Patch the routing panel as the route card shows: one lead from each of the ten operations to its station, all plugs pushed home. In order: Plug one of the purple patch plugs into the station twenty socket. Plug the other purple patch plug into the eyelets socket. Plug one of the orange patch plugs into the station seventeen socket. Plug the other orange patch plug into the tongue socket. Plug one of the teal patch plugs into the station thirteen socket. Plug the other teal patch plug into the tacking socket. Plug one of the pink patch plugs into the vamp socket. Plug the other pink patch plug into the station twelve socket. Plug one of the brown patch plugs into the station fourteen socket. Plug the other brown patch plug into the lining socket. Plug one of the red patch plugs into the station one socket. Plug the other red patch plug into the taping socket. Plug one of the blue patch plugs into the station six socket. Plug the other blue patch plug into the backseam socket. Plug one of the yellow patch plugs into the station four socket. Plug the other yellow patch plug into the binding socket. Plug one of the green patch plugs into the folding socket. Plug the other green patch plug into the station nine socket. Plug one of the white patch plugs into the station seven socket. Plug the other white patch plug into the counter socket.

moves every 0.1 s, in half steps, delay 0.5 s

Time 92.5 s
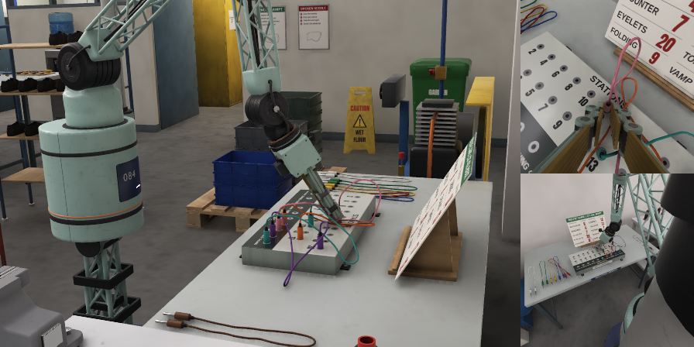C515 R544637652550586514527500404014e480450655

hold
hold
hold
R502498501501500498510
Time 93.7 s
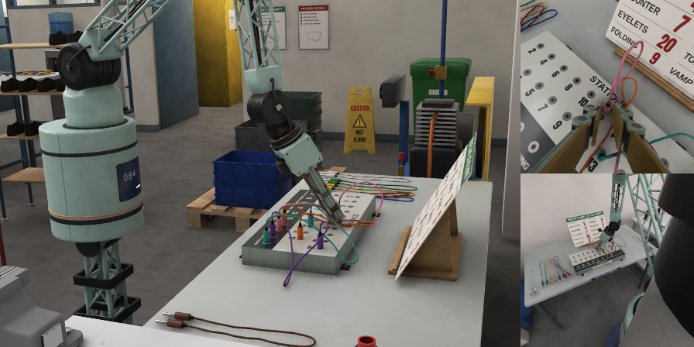C515 R544637652548586514528499404021e480449656

R484418498480494507500
R488404498472492511500
R485402488469492514500
R477414472469496518500
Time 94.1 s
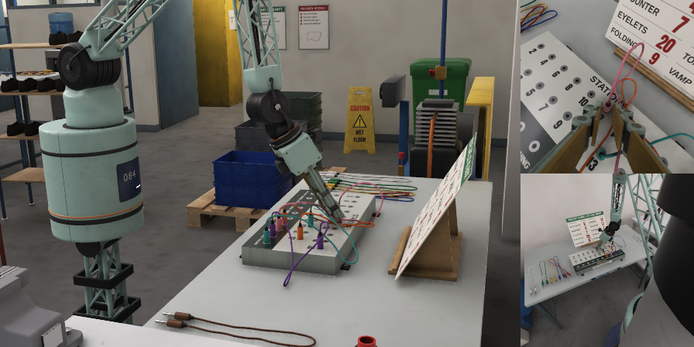C515 R543635651549586513528499404021e480449656

R459446446472502522500
R443474426475506525500
R436496415476508529500
R437502414477510532500
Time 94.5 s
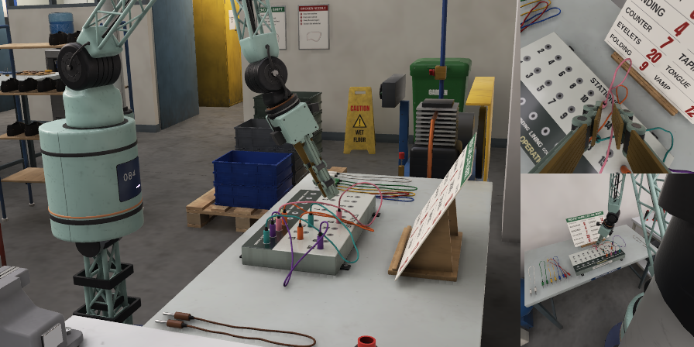C515 R540617650544590502533486407021e471433667

R439502412479512533500
R438504412481514533500
R438504412481514533500
R439506412481516533500
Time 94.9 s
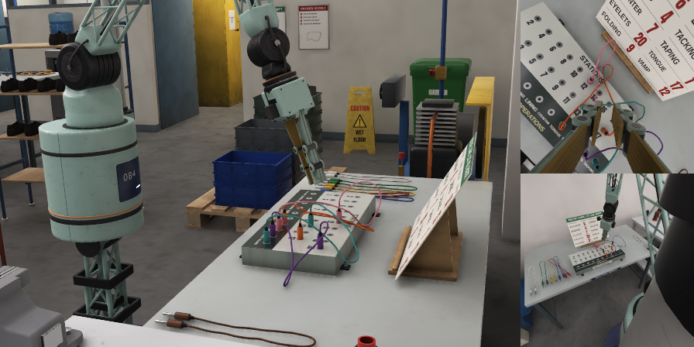C515 R530608638530594485535474410021e463421676

R439506412483516532500
R439506412487518534500
R437508414490520532500
R439508412490522532500
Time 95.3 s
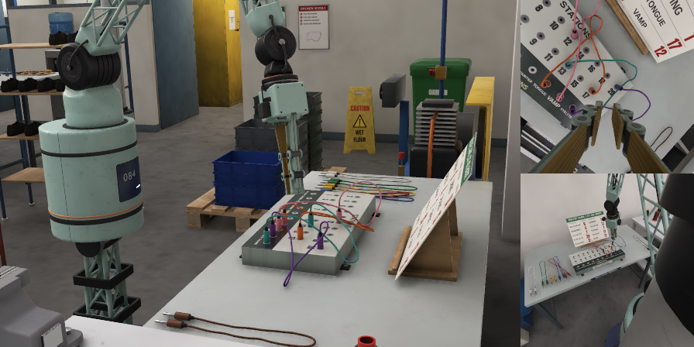C515 R515609620507596472534471410021e463422673

R438508412490522531500
R439510412493522529500
R439510412496526528500
R439510412498526527500
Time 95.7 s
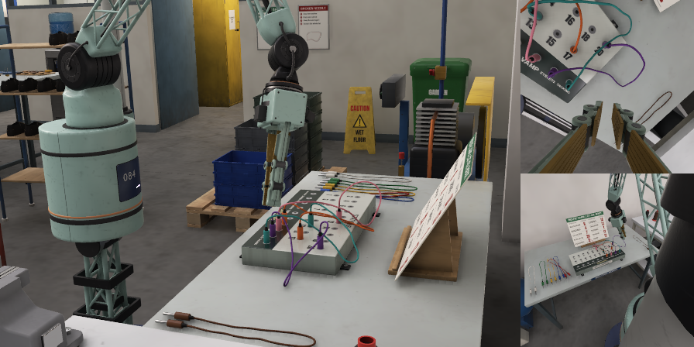C515 R502610601483592466530472409021e467429665

R438510412499528525500
R439510412500528522500
R441510413504530519500
R439516414504530517500
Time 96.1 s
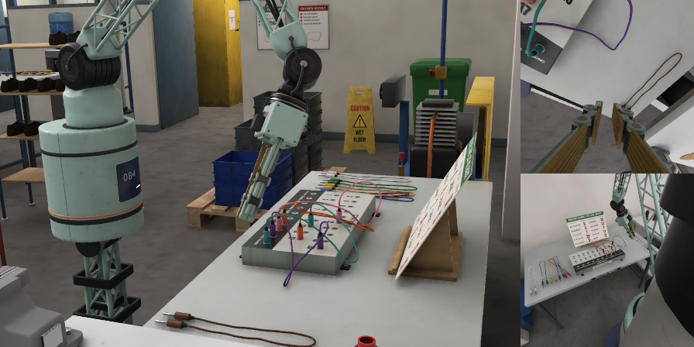C515 R487612580456585470517476405021e471445649

R442534418507530516500
R450552429509528514500
R466570450512524513500
R481578471513518511500
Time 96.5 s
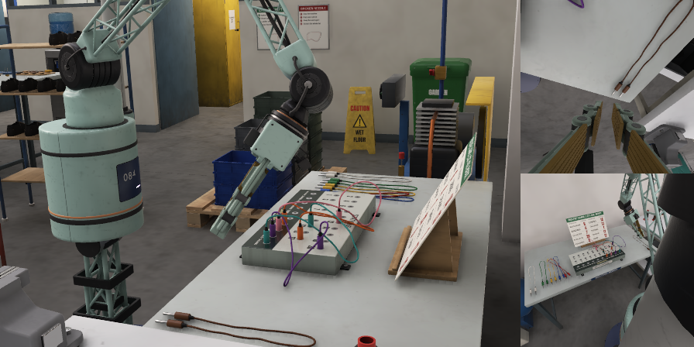C515 R476613564440579483502480402021e470457636

R491582484513514509500
R495578492514514508500
R498566495511510504500
R499548497506506502500
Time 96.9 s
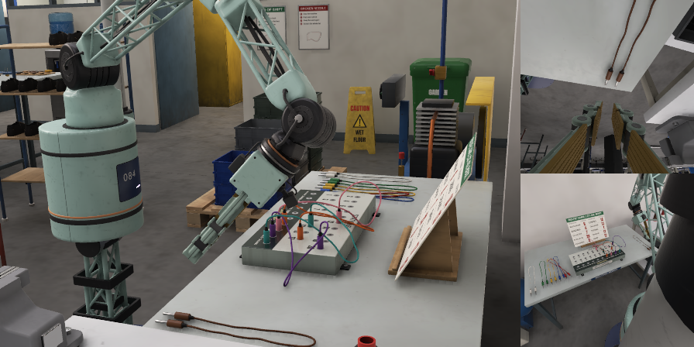C515 R464623547431572508478490403021e465486612

R498526499502502501500
hold
hold
hold
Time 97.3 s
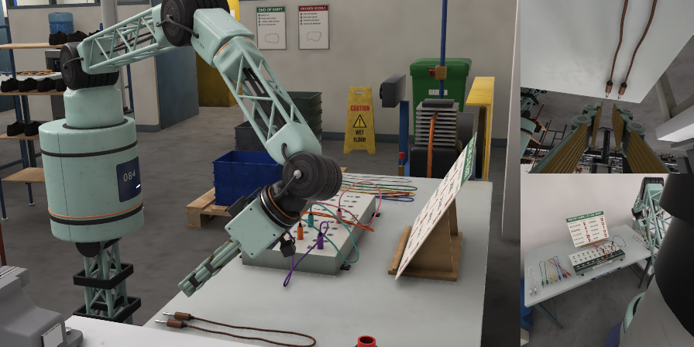C515 R463637545430568522469498405021e465507604

R494514504503498514500
R489528506508496529500
R487544506510496530500
R486540508507498522500
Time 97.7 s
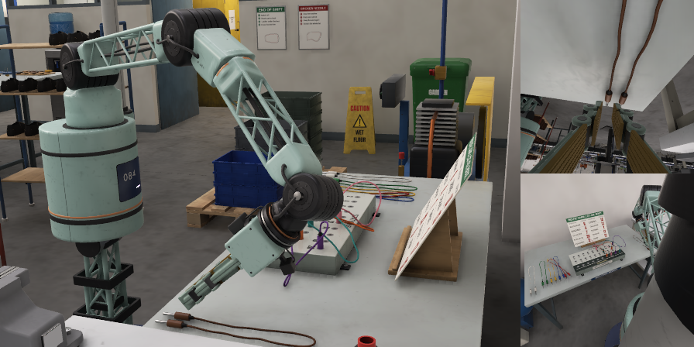C515 R463642545430567525467500406021e465517601

R490530505503498514500
R497520503
R497510501
hold
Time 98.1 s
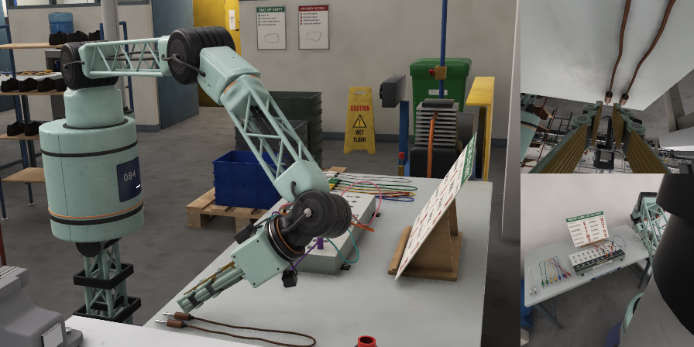C515 R461647546421556526468500405021e468534601

hold
R500502500500500500490
R500502500500500500490
R500502500500500500490
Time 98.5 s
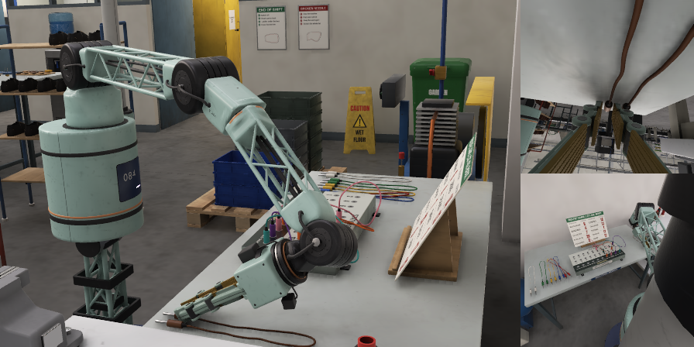C515 R460651546418550527469500405021e469544602

R499500502500500500493
R499500502500500500493
R500500500500500500493
hold
hold
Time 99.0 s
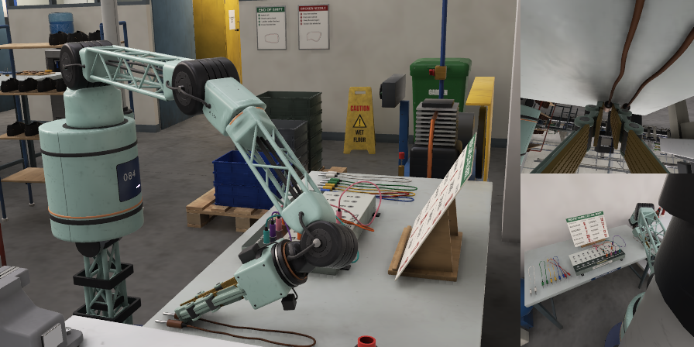C515 R460651546418550527469500405014e469545602

hold
R499474502497496497500
R500444504496492494500
R502426507492490488500
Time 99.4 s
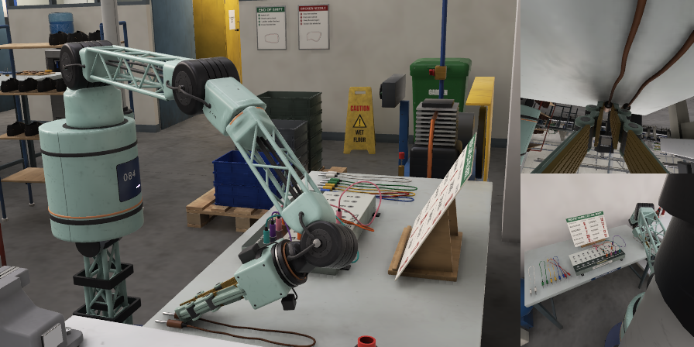C515 R460651546418550527469500405014e469545602

R502426507491490486500
R500424506491492484500
R502422507491494484500
R505420510490494481500
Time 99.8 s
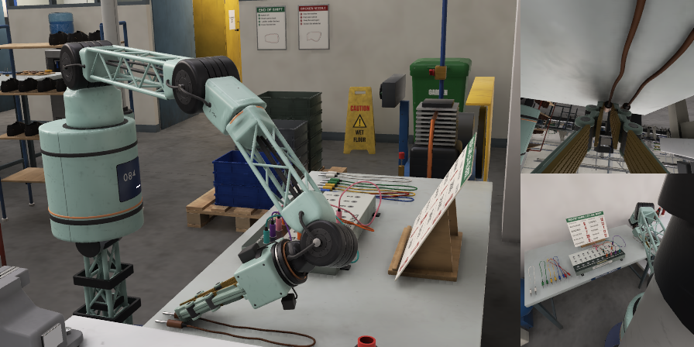C515 R459650546417550526470499405014e469541602

R509422516490492481500
R523426530491490479500
R535432543489490479500
R547446561490488477500
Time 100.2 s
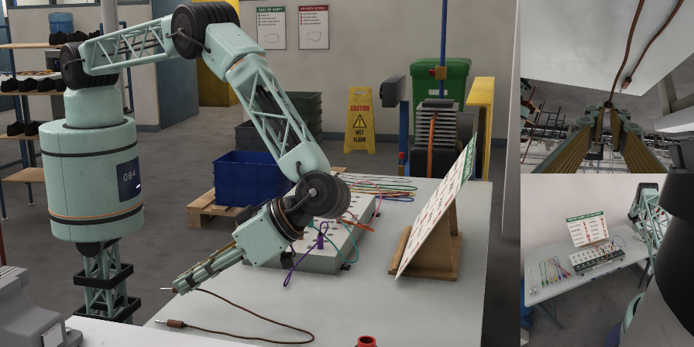C515 R459634548420558515478495403014e470511606

R561466575493484474500
R569478582494484472500
R570484585494486470500
R568484584497488464500
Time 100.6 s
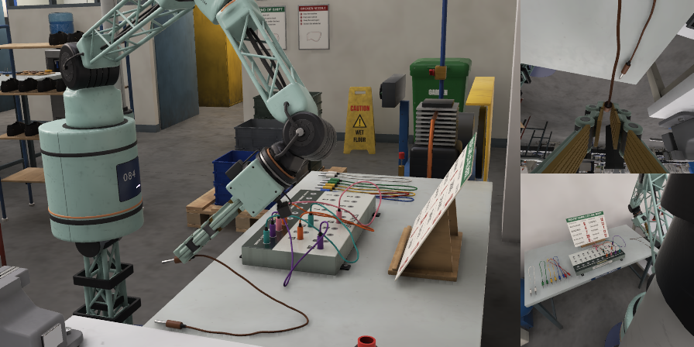C515 R461618552428569504484489402014e466480615

R568486584497490463500
R569486582500494461500
R571488583501494460500
R569488582501496458500
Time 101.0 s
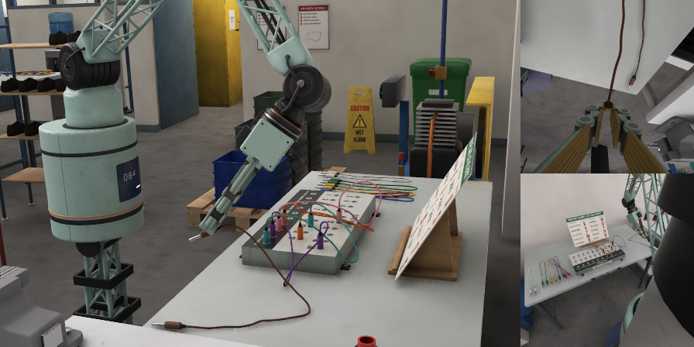C515 R476610570443581487495482402014e467451638

R570488585501498458500
R570490585505500459500
R571492583505500459500
R572494581508502458500
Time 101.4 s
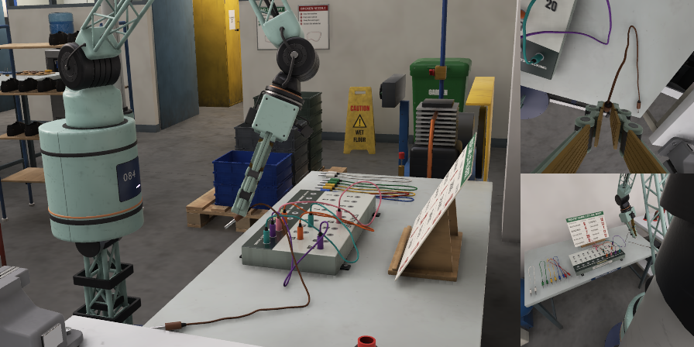C515 R491607588467592479498477403014e463434654

R572496581507502460500
R557500563508502469500
R537502544507502477500
R526504533506502483500
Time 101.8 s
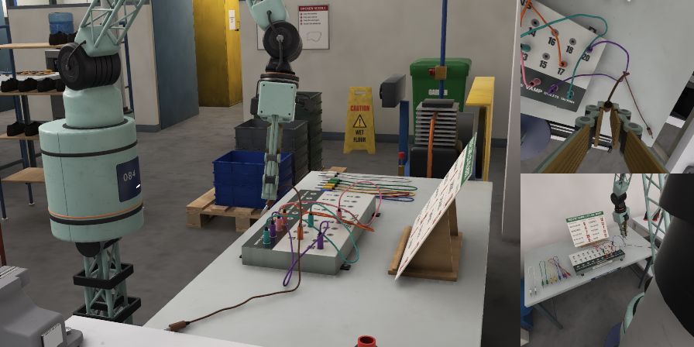C515 R506605607495597477493476403014e459423666

R525506531504502484500
R526506533503502486500
R534506539503502482500
R552510561503504475500
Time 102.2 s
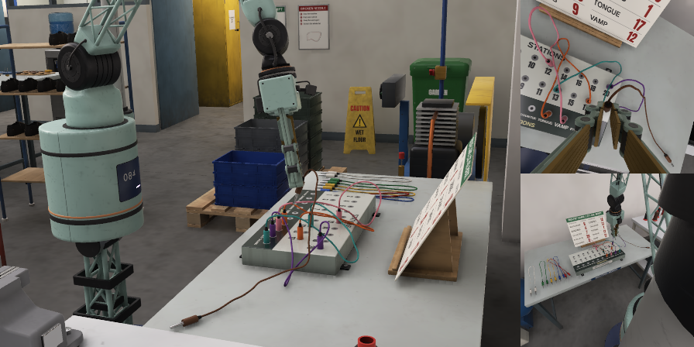C515 R519603621516596478487480403014e458419671

R562524573505508470500
R558552567507510471500
R543576549509512476500
R520582525511512483500
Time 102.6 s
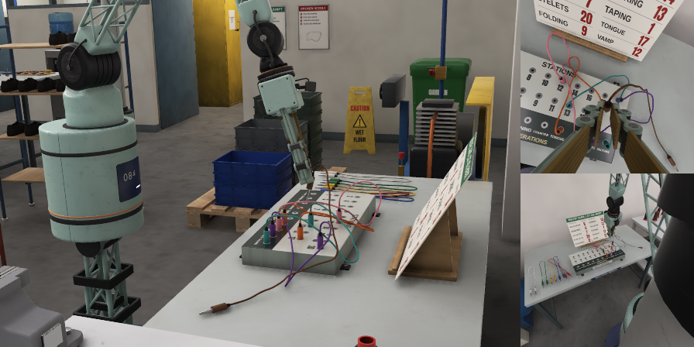C515 R525603627527594480483484403014e458418673

R505572508509510488500
R498556499507508494500
R498536499
R499516502
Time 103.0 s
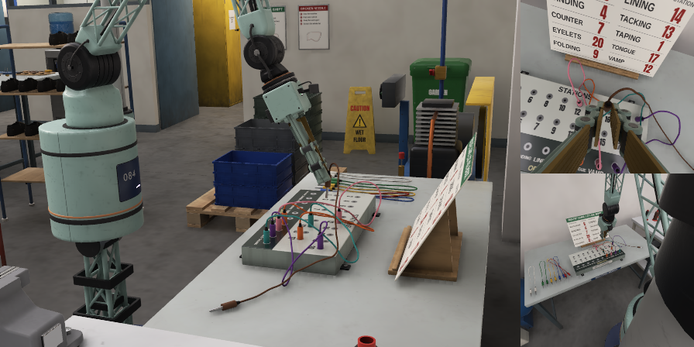C515 R537609641542589481474491404014e466423677

hold
hold
hold
R500502500
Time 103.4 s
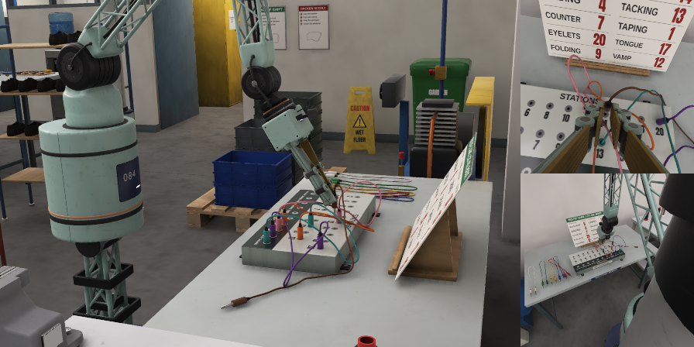C515 R540624643548586482466499406014e477436671

R500512500
R500524500
R501526498
R500524500
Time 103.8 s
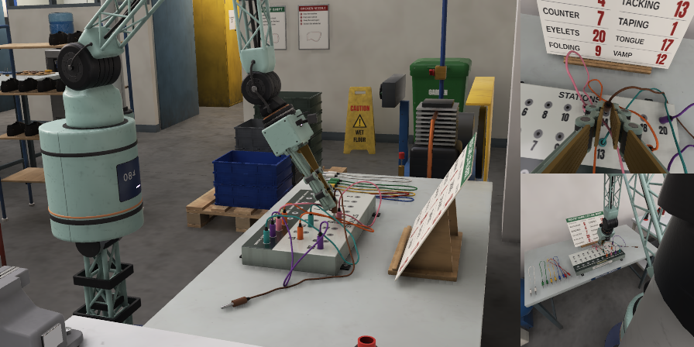C515 R540626644548586482466499406014e479438670

R500522500
R502522501
R500522500
R500526500
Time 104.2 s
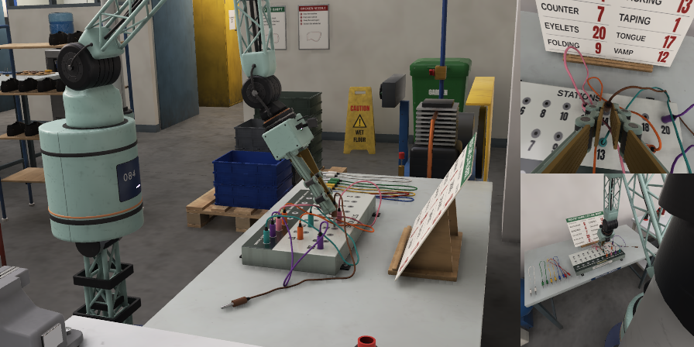C515 R540630643548586482466499406014e481441669

R500524500
R499526502
R500524500
hold
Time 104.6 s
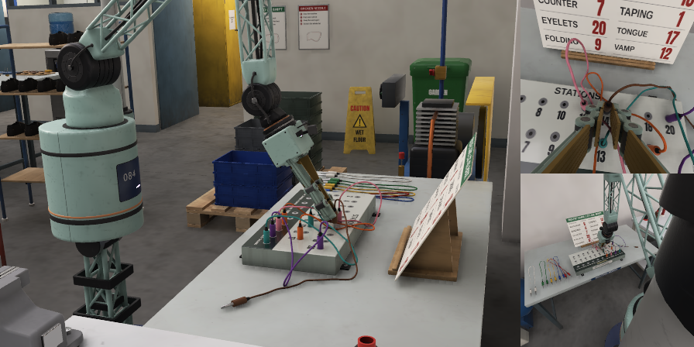C515 R540633643548586482466499406014e483444668

R500506500
R500500500
R500498500
hold
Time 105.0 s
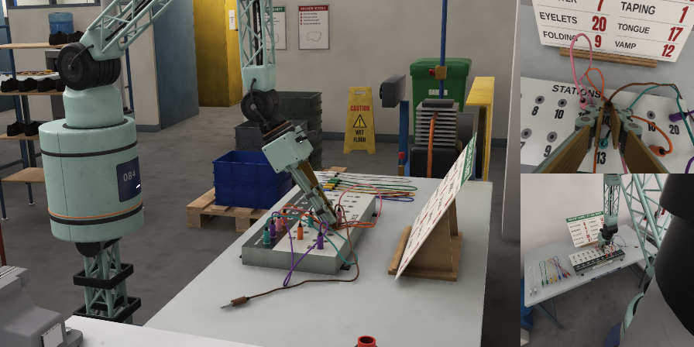C515 R540637643549585482466499406014e485448666

hold
R500498500500500500510
R500498500500500500507
hold
